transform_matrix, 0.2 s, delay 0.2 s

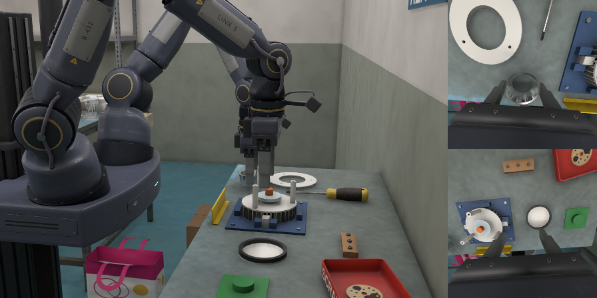R 463 -112 138, 0 1 -100, -1 -100 -1, 72. L 394 212 37, 1 0 -100, -1 -100 0, 69. Base. Camera 543 -1013 415, -17 95 -24, 98 18 0
right matrix: 1.000 -0.006 0.004 0.463 -0.006 -1.000 0.009 -0.112 0.004 -0.009 -1.000 0.138; gripper: 0.072
left matrix: 1.000 -0.009 0.006 0.394 -0.009 -1.000 0.001 0.212 0.006 -0.001 -1.000 0.037; gripper: 0.069
base: 0.000 0.000 0.000

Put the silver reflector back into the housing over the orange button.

right matrix: 1.000 -0.007 0.004 0.465 -0.007 -1.000 0.006 -0.167 0.003 -0.006 -1.000 0.081; gripper: 0.105
left matrix: 1.000 -0.008 0.005 0.394 -0.008 -1.000 0.001 0.212 0.005 -0.001 -1.000 0.052; gripper: 0.066
